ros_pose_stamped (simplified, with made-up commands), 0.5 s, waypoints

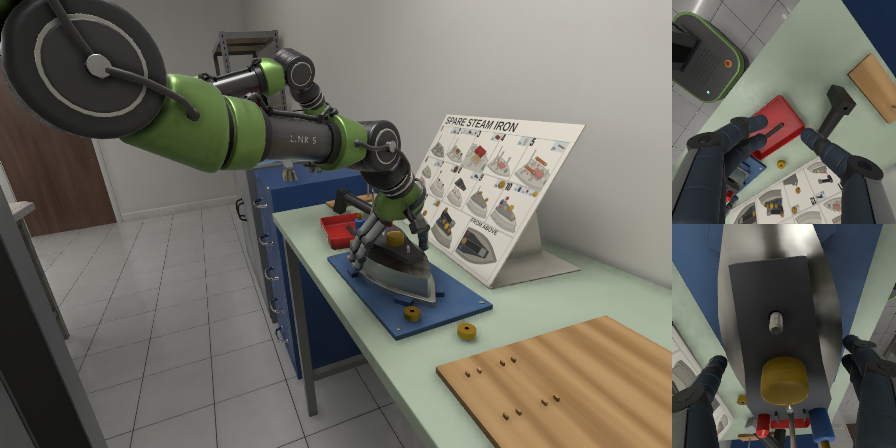R 532 -8 51, -1 30 -95, -100 1 1, 126, tips 0 -73 145, 12 71 147, -12 72 147. L 511 311 174, 0 0 -100, 79 61 0, 36, tips 0 27 145, 12 -26 146, -12 -26 147. Base. Camera 235 -558 344, 31 89 -35, 93 -35 -8
right_pose: {position: {x: 0.5323, y: -0.0076, z: 0.0514}, orientation: {x: -0.694, y: 0.704, z: 0.109, w: 0.104}}
right_gripper: {position: 0.1261}
right_thumb: {thumb_x: 0.0000, thumb_y: -0.0725, thumb_z: 0.1453}
right_index: {index_x: 0.0115, index_y: 0.0712, index_z: 0.1469}
right_middle: {middle_x: -0.0115, middle_y: 0.0716, middle_z: 0.1465}
left_pose: {position: {x: 0.5107, y: 0.3108, z: 0.1740}, orientation: {x: 0.440, y: 0.898, z: -0.001, w: 0.002}}
left_gripper: {position: 0.0359}
left_thumb: {thumb_x: 0.0000, thumb_y: 0.0270, thumb_z: 0.1453}
left_index: {index_x: 0.0115, index_y: -0.0259, index_z: 0.1465}
left_middle: {middle_x: -0.0115, middle_y: -0.0260, middle_z: 0.1465}
base: {forward: 0.0000, left: 0.0000, turn_left: 0.000}

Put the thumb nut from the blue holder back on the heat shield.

right_pose: {position: {x: 0.5296, y: -0.0277, z: 0.1186}, orientation: {x: -0.682, y: 0.718, z: 0.103, w: 0.097}}
right_thumb: {thumb_x: 0.0000, thumb_y: -0.0730, thumb_z: 0.1453}
right_index: {index_x: 0.0115, index_y: 0.0710, index_z: 0.1470}
right_middle: {middle_x: -0.0115, middle_y: 0.0714, middle_z: 0.1466}
left_pose: {position: {x: 0.4515, y: 0.1419, z: 0.1557}, orientation: {x: 0.532, y: 0.846, z: -0.002, w: -0.002}}
left_thumb: {thumb_x: 0.0000, thumb_y: 0.0271, thumb_z: 0.1452}
left_index: {index_x: 0.0115, index_y: -0.0250, index_z: 0.1461}
left_middle: {middle_x: -0.0115, middle_y: -0.0258, middle_z: 0.1473}
